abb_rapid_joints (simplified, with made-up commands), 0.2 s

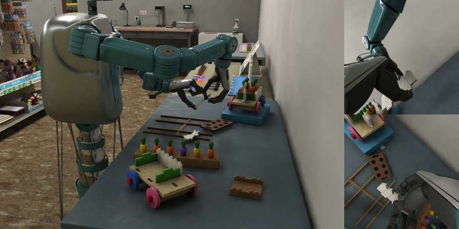R joints 80 21 -65 64 75 -106 62, 514 -141 1032, -66 26 -71, 65 -29 -71, 25, tips 15 27 124, 24 67 125, 6 67 126. L joints 52 -3 -86 94 -32 -74 79, 476 -170 1016, 67 -24 -70, -66 25 -71, 32, tips 15 -15 125, 15 -77 125, 6 -45 62. Torso joints 363. Base. Camera 285 -1472 1403, 6 95 -32, 100 -6 0
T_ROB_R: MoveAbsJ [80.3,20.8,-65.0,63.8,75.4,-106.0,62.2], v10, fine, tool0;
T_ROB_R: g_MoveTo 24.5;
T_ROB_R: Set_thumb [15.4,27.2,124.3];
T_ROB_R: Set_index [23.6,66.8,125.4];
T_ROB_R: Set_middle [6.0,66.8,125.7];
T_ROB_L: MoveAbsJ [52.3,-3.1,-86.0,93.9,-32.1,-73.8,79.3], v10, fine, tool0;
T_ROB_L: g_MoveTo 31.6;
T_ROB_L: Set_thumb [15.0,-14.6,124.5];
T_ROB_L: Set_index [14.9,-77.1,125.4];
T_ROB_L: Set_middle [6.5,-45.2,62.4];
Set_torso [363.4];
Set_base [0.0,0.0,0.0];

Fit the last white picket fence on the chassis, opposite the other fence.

T_ROB_R: MoveAbsJ [78.7,21.6,-65.2,67.2,75.1,-105.7,64.9], v80, fine, tool0;
T_ROB_R: g_MoveTo 24.8;
T_ROB_R: Set_thumb [15.5,27.9,124.3];
T_ROB_R: Set_index [23.6,67.2,125.4];
T_ROB_R: Set_middle [6.0,66.7,125.7];
T_ROB_L: g_MoveTo 16.4;
T_ROB_L: Set_thumb [15.9,-27.8,123.1];
T_ROB_L: Set_index [16.1,-64.9,123.5];
T_ROB_L: Set_middle [6.5,-45.3,62.3];
Set_base [0.0,-0.2,0.0];
